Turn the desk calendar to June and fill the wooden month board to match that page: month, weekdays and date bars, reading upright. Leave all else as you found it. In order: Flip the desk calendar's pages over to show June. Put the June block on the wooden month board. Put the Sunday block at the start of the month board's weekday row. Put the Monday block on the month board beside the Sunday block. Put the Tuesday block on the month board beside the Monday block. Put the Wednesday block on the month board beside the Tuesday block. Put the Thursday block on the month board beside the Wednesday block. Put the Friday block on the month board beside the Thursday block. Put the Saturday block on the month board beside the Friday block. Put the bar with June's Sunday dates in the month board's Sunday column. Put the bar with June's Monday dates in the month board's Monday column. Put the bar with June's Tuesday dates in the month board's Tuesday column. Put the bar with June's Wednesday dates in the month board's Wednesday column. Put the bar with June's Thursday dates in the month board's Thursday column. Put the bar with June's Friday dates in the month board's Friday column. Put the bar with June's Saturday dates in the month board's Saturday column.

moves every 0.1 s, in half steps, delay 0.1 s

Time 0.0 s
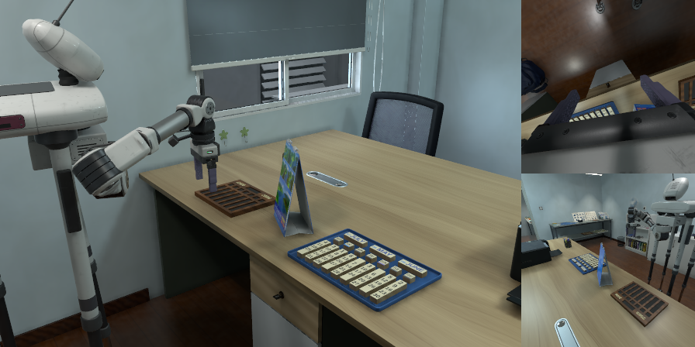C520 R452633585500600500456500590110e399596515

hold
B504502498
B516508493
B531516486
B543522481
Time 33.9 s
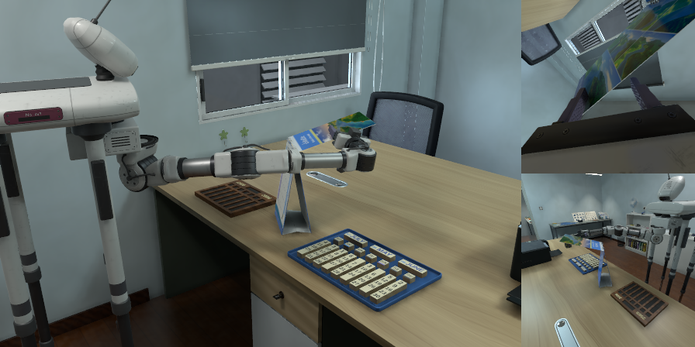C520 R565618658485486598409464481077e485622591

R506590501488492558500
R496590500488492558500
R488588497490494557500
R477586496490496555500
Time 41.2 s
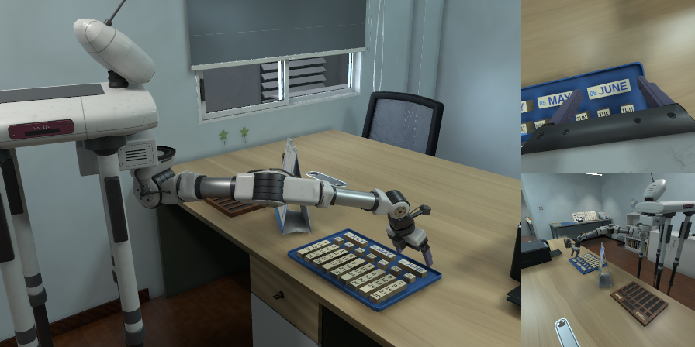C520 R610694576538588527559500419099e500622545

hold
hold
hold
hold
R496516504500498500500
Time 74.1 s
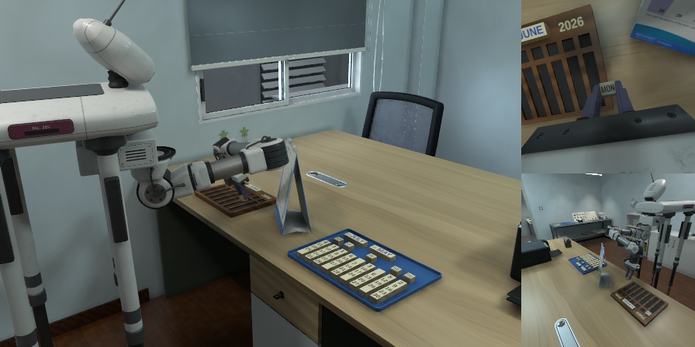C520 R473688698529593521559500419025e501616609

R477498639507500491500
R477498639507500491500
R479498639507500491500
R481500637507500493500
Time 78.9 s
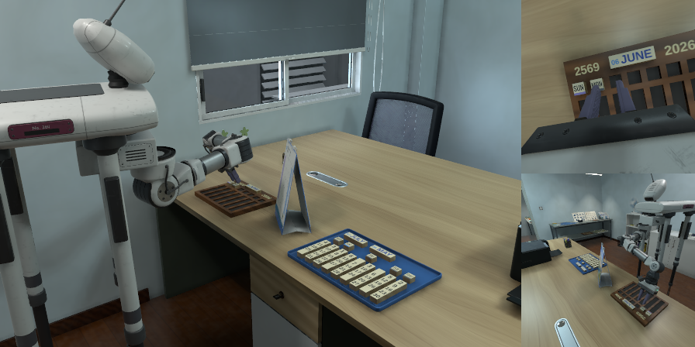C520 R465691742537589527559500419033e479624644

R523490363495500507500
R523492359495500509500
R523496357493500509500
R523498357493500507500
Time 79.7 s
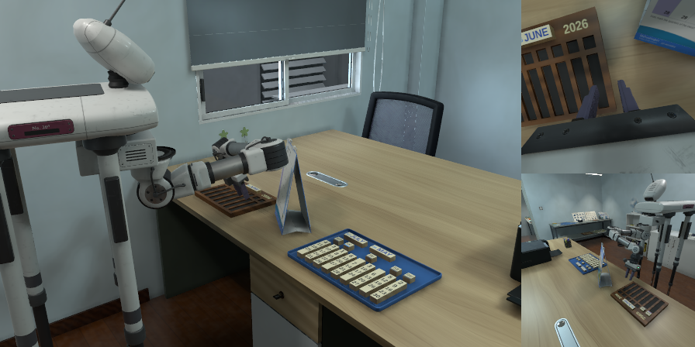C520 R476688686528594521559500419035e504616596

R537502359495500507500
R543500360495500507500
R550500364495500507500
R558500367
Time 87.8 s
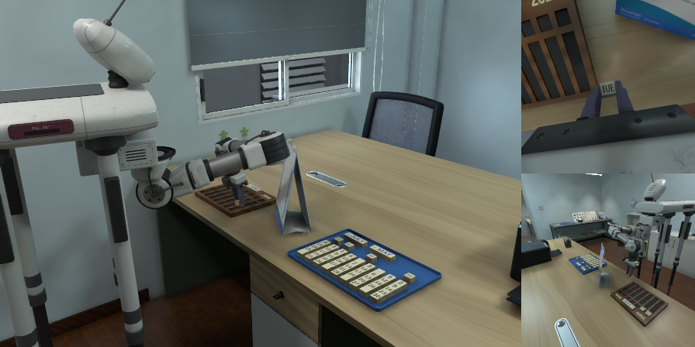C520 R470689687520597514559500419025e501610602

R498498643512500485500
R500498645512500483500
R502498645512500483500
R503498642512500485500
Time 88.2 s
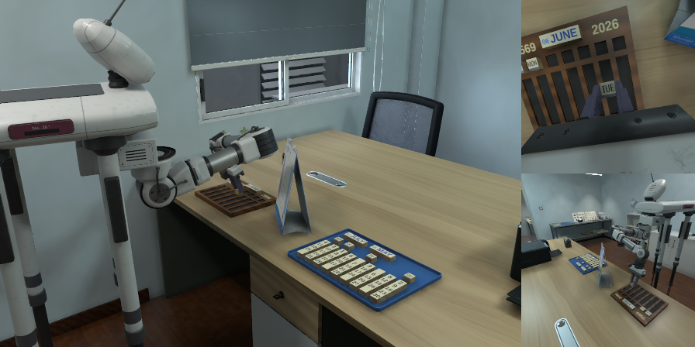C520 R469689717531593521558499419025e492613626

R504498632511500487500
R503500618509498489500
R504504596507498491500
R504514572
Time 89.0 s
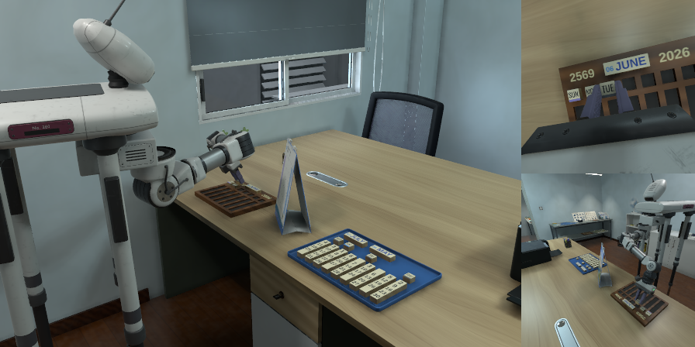C520 R468694746538589527559500419025e476622647

R502508500
R502506500
hold
R500504500
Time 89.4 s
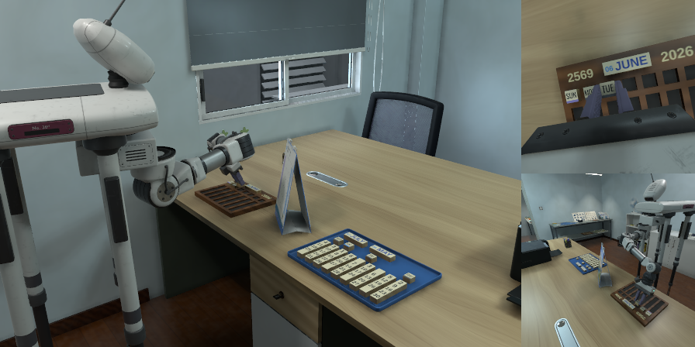C520 R469695746538589527559500419025e476623647

R500504500
hold
hold
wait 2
R500508498
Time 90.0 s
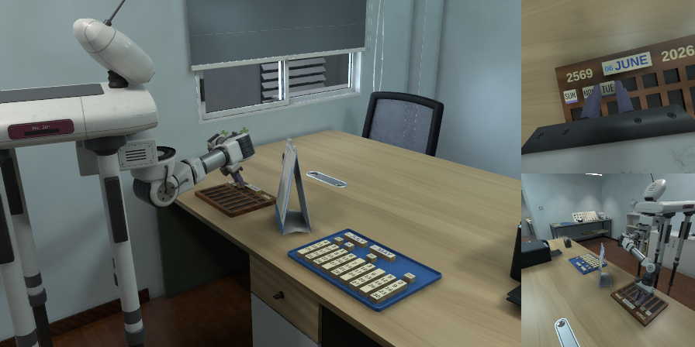C520 R469696746538589527559500419025e476623647

R500514498
R502516500
R502512500
R500510500
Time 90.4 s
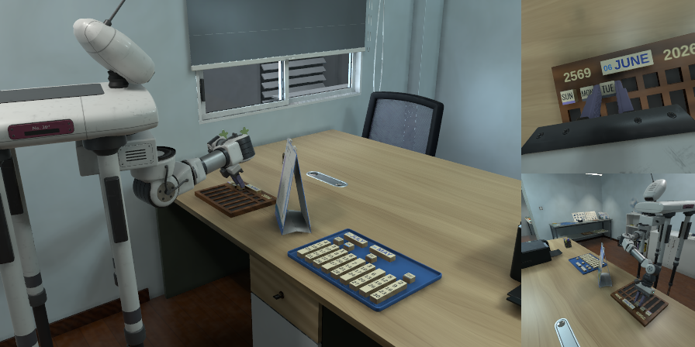C520 R469698746538589527559500419025e476625647

R500510500
R500510500
R500510500
hold
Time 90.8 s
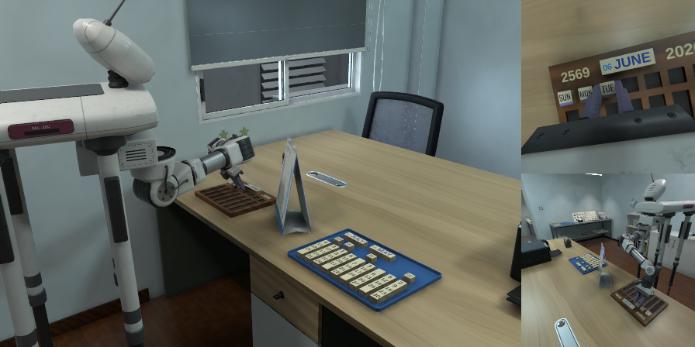C520 R469700746538589527559500419025e476626647

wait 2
R500500500500500500510
R500500500500502500504
hold
R500500500500500500500
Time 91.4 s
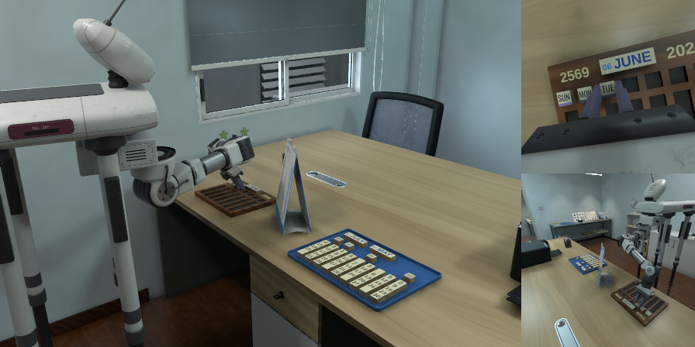C520 R469700746538589527558500419027e475626647

hold
hold
R498492500
R498478500
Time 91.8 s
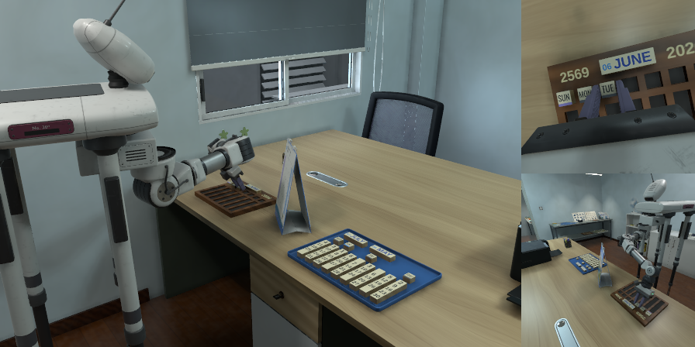C520 R469700746538589527558500419029e476626647

R500464486
R504456463
R509460433498500502506
R511470402496500504500
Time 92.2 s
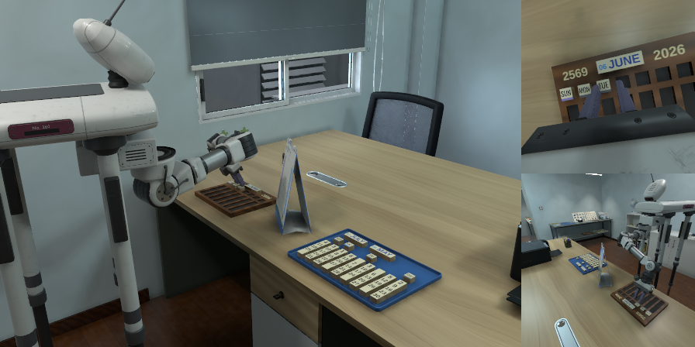C520 R469692739537589527559500419029e481620642

R515480378497500506500
R515488366495500507500
R517494359493502509500e557464393
R517496359493502509500
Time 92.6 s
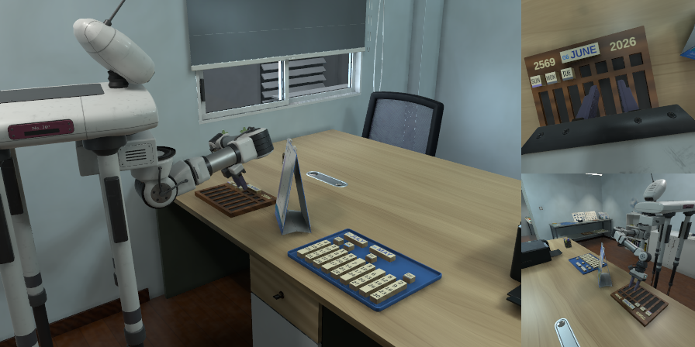C520 R473689713534591524558500419035e494612621

R519498359493500509500
R521500359493500509500
R525500358493500509500
R529500360493502509500
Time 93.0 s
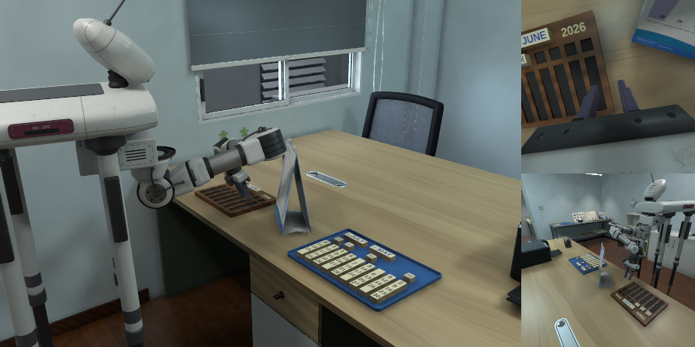C520 R477688685528594521558500419035e502607596

R533500360493502507500
R539500363495500507500
R546500364495500507500
R554502367e473506342
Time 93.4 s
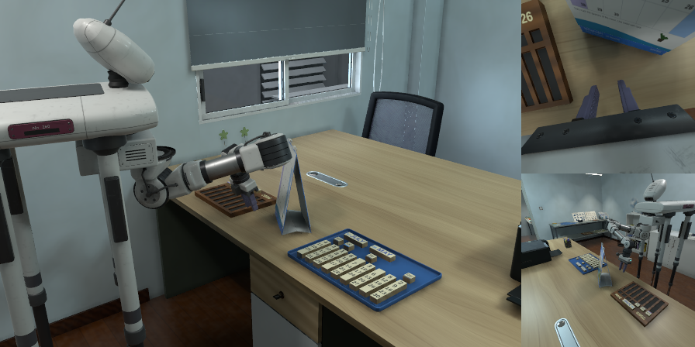C520 R485688657524595518558500419035e502604566

R565500374e463526343
R576500381e450524353
R589500392e442510374
R602502404502500496500e443508398
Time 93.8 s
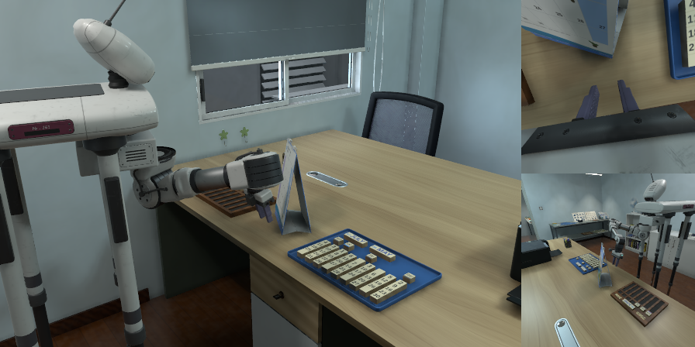C520 R501688633523596517558500419035e493608536

R616502423503502494500
R629502444505502489500
R637502467507500487500
R642502489510500485500
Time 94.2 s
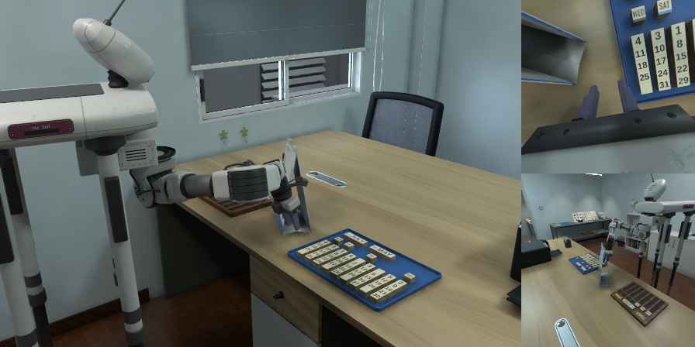C520 R526688622529593521558500418035e487612525

R637504501510500485500
R624506511509502487500
R602512513507502489500
R578524512
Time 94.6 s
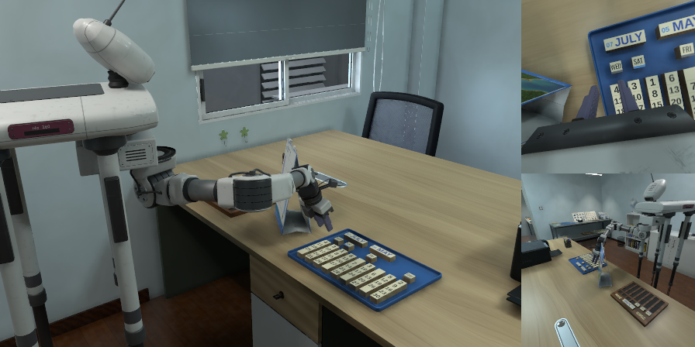C520 R551690623537589526557501418035e491618528

R549530509502500496500
R523532506
R506524503
R500514502
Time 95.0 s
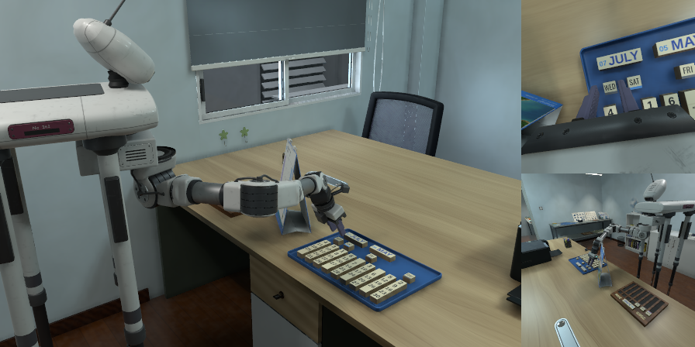C520 R558696624538588527557500418035e493623531

hold
hold
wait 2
R502512500
R502524500
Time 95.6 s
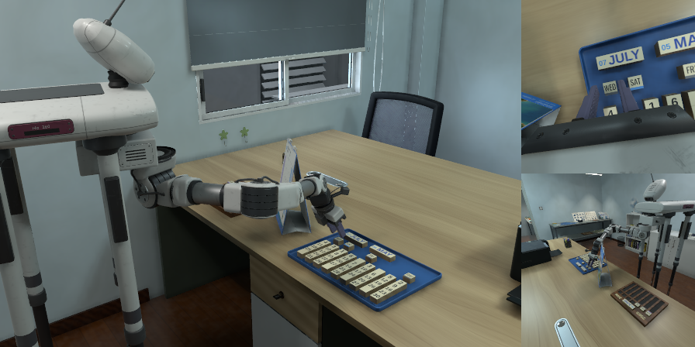C520 R558696625538588527557500418035e493624531

R502528500
R500522500
R500516500
R500512500
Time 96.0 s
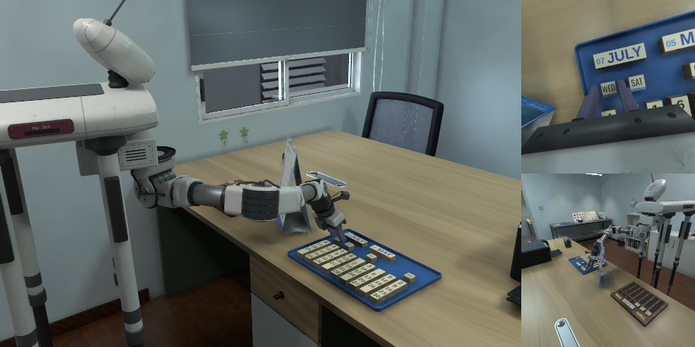C520 R558701624538588527557500418035e494626531

R500508500
R500504500
R500502500
R500502500500500500483
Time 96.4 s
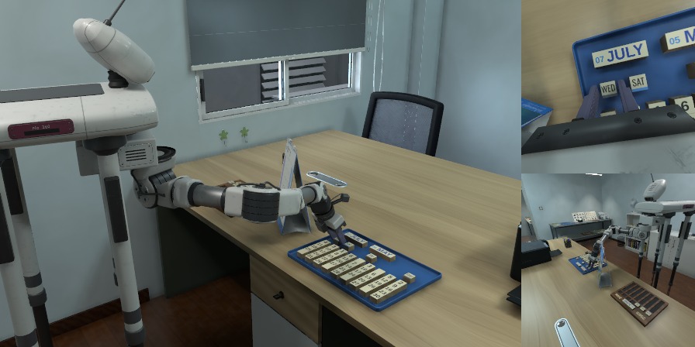C520 R558703624538588527557500418035e494627532

hold
hold
hold
hold
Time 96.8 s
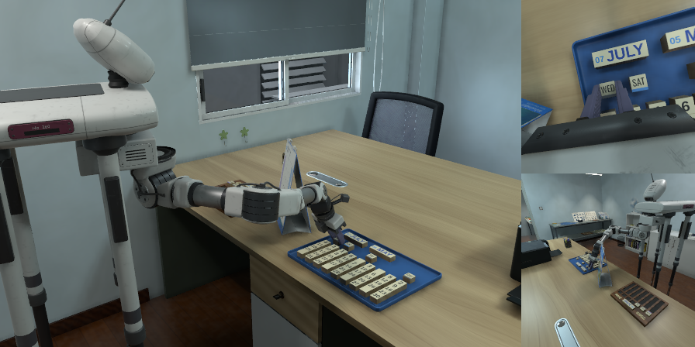C520 R558703624538588527557500418025e494627532

hold
hold
R500500500500500500504
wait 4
R500498500
R500494500
R500486500
R498474500
R486458500
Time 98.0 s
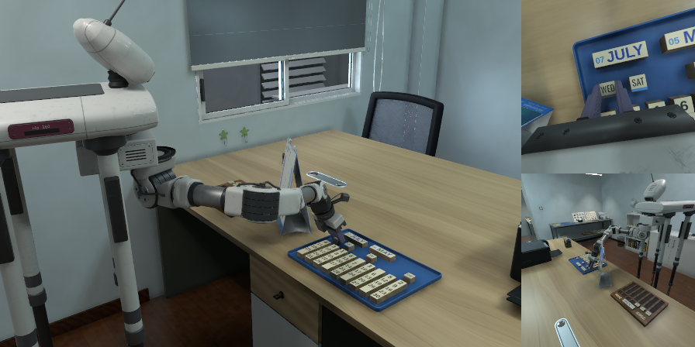C520 R558701624538588527557500418025e494626531

R468446498
R433448493496500504500
R400458491493500509500
R376474491491500513500
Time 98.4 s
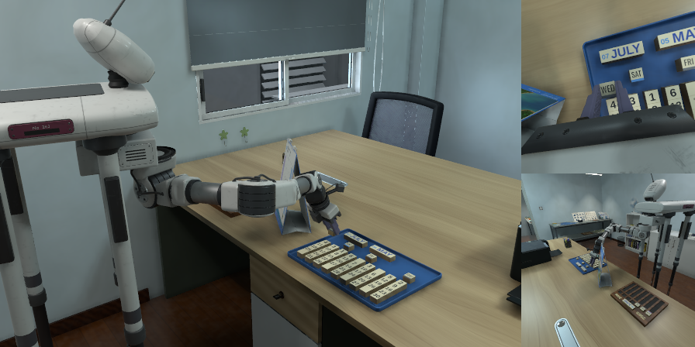C520 R549691623537589526557500418025e490618527

R367486494492500515500e476456483
R364494507492500515500
R364498523492500515500
R370500544491498513500
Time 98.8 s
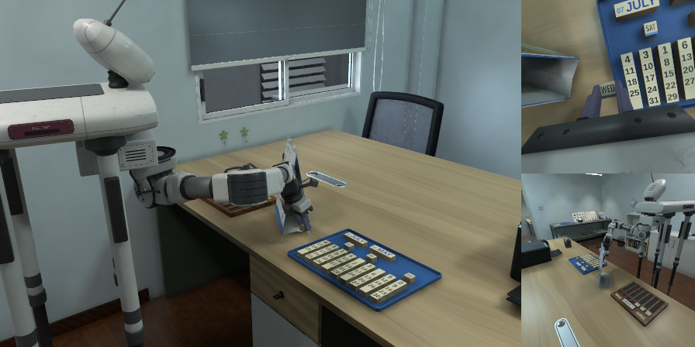C520 R522688623529593520557500418025e487610525

R378500564493498511500
R393500584
R406500599498500504500
R420500611
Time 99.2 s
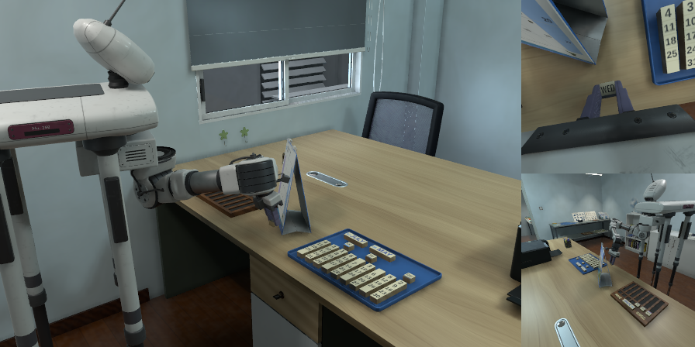C520 R498688636524596517558500418025e496608542

R431500620500500500500
R443502627504500496500
R454502630
R464500631505498493500
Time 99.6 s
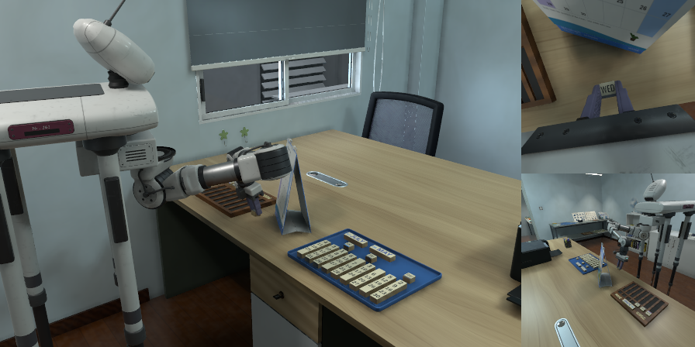C520 R485688660525595517557500418025e504609573

R470500634505498493500
R477500635507500491500
R483500635507500491500
R487500636507498491500
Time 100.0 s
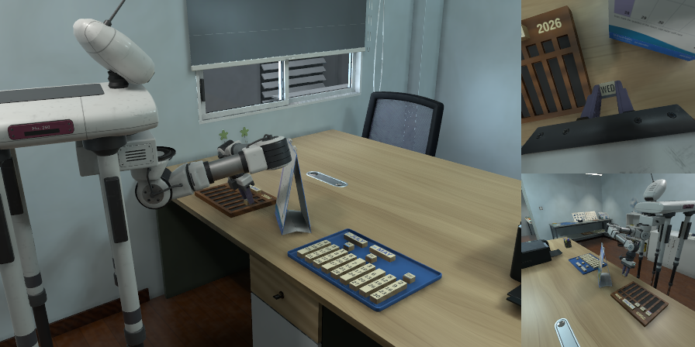C520 R479688687529594520558499418025e502612601

R491500636507498491500
R493498636507498491500
R496498633509500491500
R497498623507500491500
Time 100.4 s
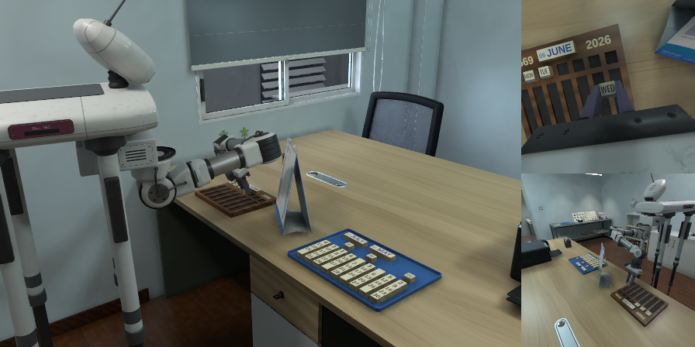C520 R476688715534591524558499419025e494616624

R498500607505500493500
R499506587
R501514564
R502524536502498498500
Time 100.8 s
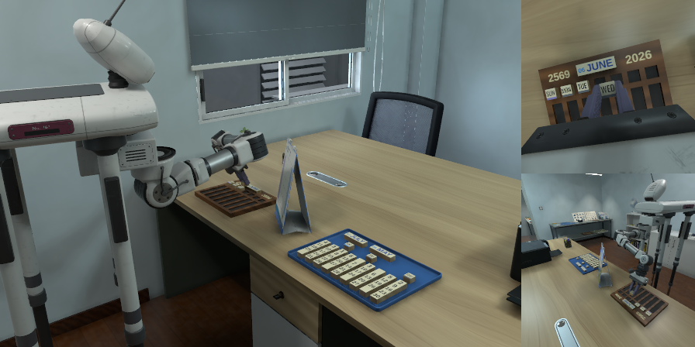C520 R474689735537589526558499418025e484621638

R504526514
R504520502
R502512500
R500508500
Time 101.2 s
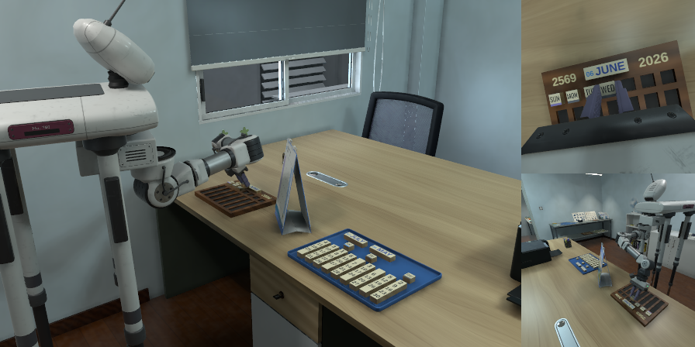C520 R475694738538589527559499419025e484623639

R500506500
R502504500
R502504500
hold
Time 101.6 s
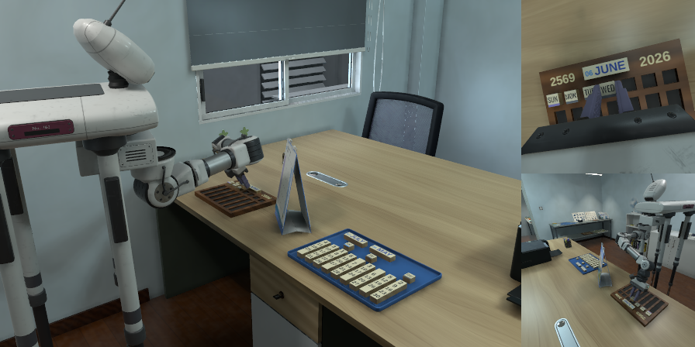C520 R475695738538589527559499419025e484624639

R500502500
hold
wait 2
R500508500
R498516500
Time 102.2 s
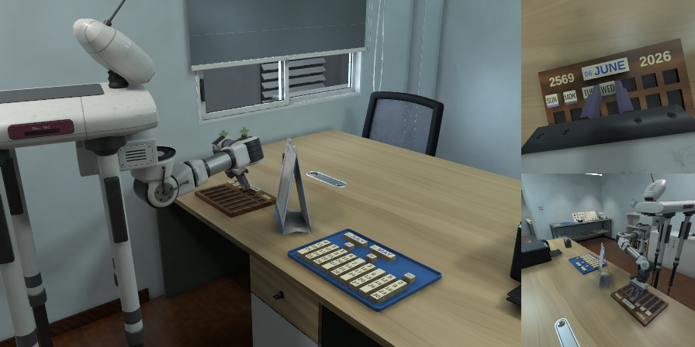C520 R475695738538589527559500419025e484624639

R498518500
R500514500
R502512500
R500510500
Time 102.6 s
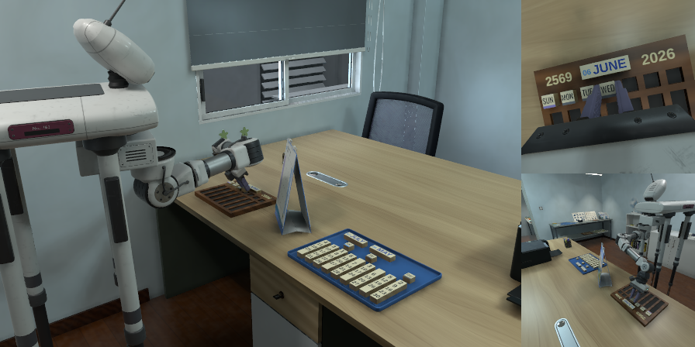C520 R475699738538589527559500419025e483626640

R500510500
R500508500
hold
hold
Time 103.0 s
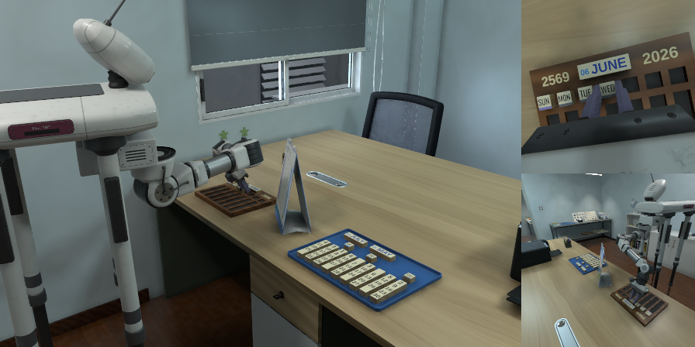C520 R475701738538589527559499419025e483627640

hold
R498500500500500500510
R500500500500500500504
R500500500
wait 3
